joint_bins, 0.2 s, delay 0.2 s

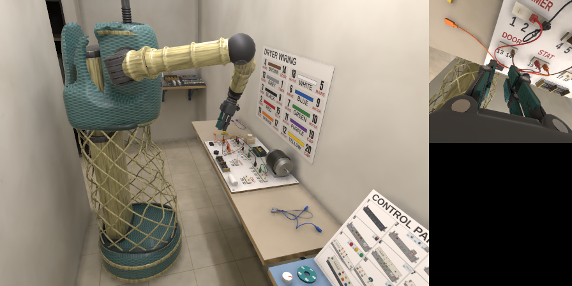R joints 105 17 55 112 114 66 59, 530 31 974, -32 -13 -94, 36 -93 0, 26. Torso joints 796. Base. Camera 442 -1426 1589, 3 89 -45, 100 -2 3

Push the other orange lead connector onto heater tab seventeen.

129 119 131 133 108 126 96 59 128 128 128 128
